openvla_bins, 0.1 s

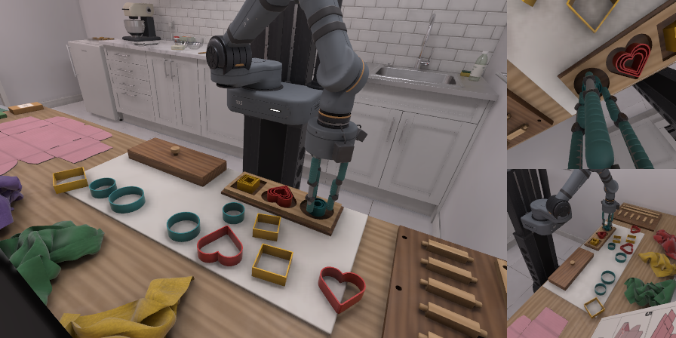R 155 78 657, -3 87 50, -94 -19 27, 42. Camera 437, 4 -86 -50

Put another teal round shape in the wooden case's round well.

128 129 128 128 128 128 103
